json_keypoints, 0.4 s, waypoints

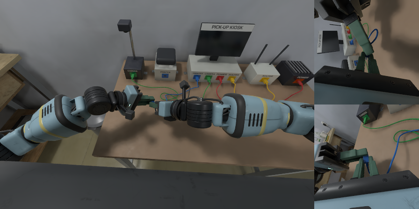R 480 31 95, 50 66 -56, 43 -75 -50, 15. L 500 49 96, 43 -75 -51, -25 44 -86, 11. Base. Head 3 55. Camera 187 4 517, 57 3 -82, 5 -100 0
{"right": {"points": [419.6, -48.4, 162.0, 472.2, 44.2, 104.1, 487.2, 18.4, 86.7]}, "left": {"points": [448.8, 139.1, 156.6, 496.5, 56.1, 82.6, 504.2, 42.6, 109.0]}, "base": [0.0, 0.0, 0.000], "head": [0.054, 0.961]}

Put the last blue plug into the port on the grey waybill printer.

{"right": {"points": [419.7, -48.8, 162.1, 475.6, 38.3, 100.5, 484.2, 23.3, 90.5]}, "left": {"points": [447.7, 142.0, 158.6, 494.0, 61.4, 79.8, 504.4, 43.1, 115.7]}, "base": [0.1, 0.0, 0.000]}
